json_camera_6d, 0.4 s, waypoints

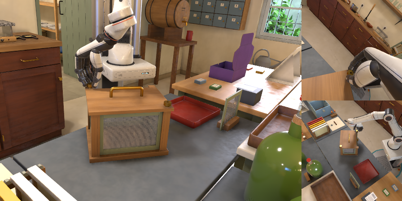R -245 -73 1008, -6 92 39, -90 -22 37, 19, tips 22 47 176, 30 87 177, 6 86 177, -18 85 173, -39 88 155. Base. Camera 1282, 8 -92 -38
{"arm": {"position": [-0.245, -0.073, 1.008], "rotation": [-0.425, 0.332, -0.842, -0.903, -0.220, 0.369], "gripper": 0.019, "thumb": [0.022, 0.047, 0.176], "index": [0.030, 0.087, 0.177], "middle": [0.006, 0.086, 0.177], "ring": [-0.018, 0.085, 0.173], "little": [-0.039, 0.088, 0.155]}, "base": [0.000, 0.000, 0.000]}

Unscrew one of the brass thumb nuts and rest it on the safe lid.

{"arm": {"position": [-0.243, -0.074, 1.011], "rotation": [0.391, 0.389, -0.834, -0.917, 0.093, -0.387], "gripper": 0.003, "thumb": [0.023, 0.063, 0.171], "index": [0.029, 0.080, 0.175], "middle": [0.006, 0.084, 0.176], "ring": [-0.018, 0.084, 0.173], "little": [-0.039, 0.087, 0.155]}, "base": [0.000, 0.000, 0.000]}
